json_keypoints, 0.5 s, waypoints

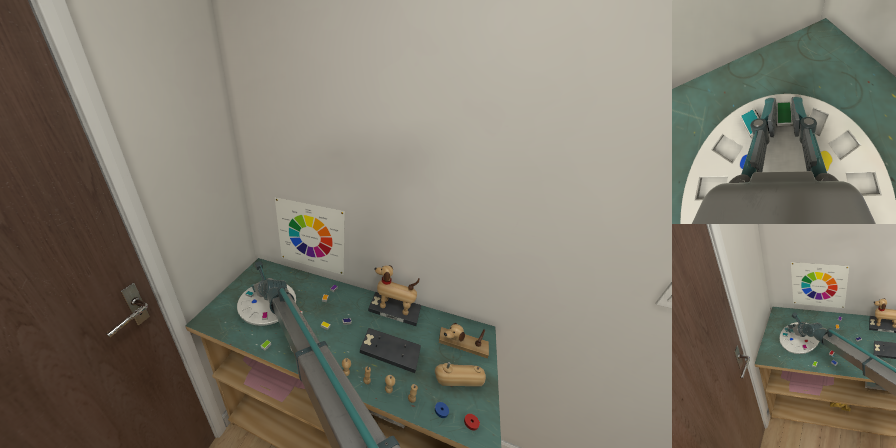R 770 878 36, 43 72 -55, 86 -51 1, 19. Base. Camera 38 205 894, 79 34 -51, 39 -92 0
{"arm": {"points": [718.5, 791.6, 101.0, 753.4, 887.8, 35.3, 787.1, 867.9, 35.7]}, "base": [0.0, 0.0, 0.000]}

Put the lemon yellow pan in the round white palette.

{"arm": {"points": [719.2, 790.7, 105.9, 748.7, 890.0, 40.1, 792.8, 863.9, 40.5]}, "base": [-0.1, 0.0, 0.000]}
